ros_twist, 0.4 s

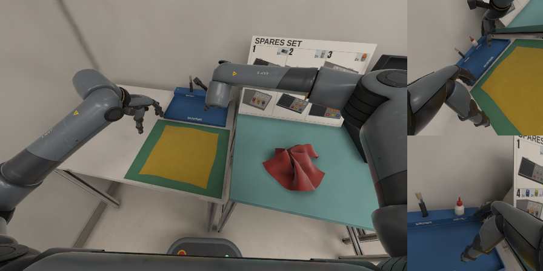R 686 -29 831, 40 31 -86, 73 -68 10, 87, tips 16 -5 124, 28 98 125, 6 98 125, -13 40 66. L 527 219 857, 0 1 -100, -90 43 1, 88, tips 17 6 123, 28 -98 125, 6 -99 125, -13 -40 67. Base. Head 2 50. Camera 127 3 1257, 64 2 -77, 3 -100 0

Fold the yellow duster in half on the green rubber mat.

right_twist: {linear: {x: -0.223, y: 0.034, z: -0.021}, angular: {x: -0.46, y: 0.30, z: 0.69}}
right_gripper: {position: 0.088}
right_thumb: {thumb_x: 0.000, thumb_y: 0.000, thumb_z: 0.000}
right_index: {index_x: 0.000, index_y: 0.000, index_z: 0.000}
right_middle: {middle_x: 0.000, middle_y: 0.000, middle_z: 0.000}
right_ring: {ring_x: 0.001, ring_y: 0.000, ring_z: 0.003}
left_twist: {linear: {x: -0.057, y: -0.065, z: -0.084}, angular: {x: 0.02, y: 0.00, z: -0.02}}
left_gripper: {position: 0.087}
left_thumb: {thumb_x: 0.000, thumb_y: 0.000, thumb_z: 0.000}
left_index: {index_x: 0.000, index_y: 0.000, index_z: 0.000}
left_middle: {middle_x: 0.000, middle_y: 0.000, middle_z: 0.000}
left_ring: {ring_x: 0.000, ring_y: 0.000, ring_z: 0.000}
cmd_vel: {linear: {x: 0.000, y: 0.000}, angular: {z: 0.000}}
head: {pan: 0.00, tilt: 0.00}
